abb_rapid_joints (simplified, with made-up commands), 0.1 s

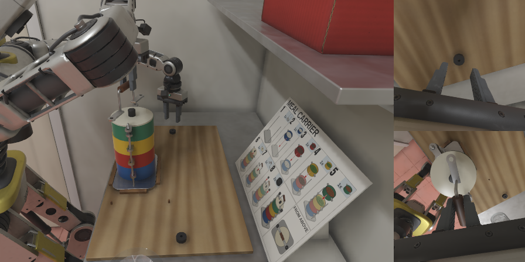R joints 122 27 -89 105 -58 98 27, 347 -66 329, 0 0 -100, 80 -60 0, 17. L joints 91 29 -101 73 94 -81 85, 538 168 87, 0 0 -100, -66 75 0, 42. Torso joints 387. Base. Camera 262 -791 599, 32 81 -50, 94 -35 4
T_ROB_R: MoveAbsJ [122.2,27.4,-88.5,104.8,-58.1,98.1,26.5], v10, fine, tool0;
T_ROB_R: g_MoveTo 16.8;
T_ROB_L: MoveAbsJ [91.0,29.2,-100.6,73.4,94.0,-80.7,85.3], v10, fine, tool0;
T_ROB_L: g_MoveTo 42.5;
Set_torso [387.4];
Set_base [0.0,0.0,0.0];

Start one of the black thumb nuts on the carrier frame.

T_ROB_R: MoveAbsJ [120.4,22.6,-86.8,102.4,-59.3,97.8,19.3], v200, fine, tool0;
T_ROB_R: g_MoveTo 0.0;
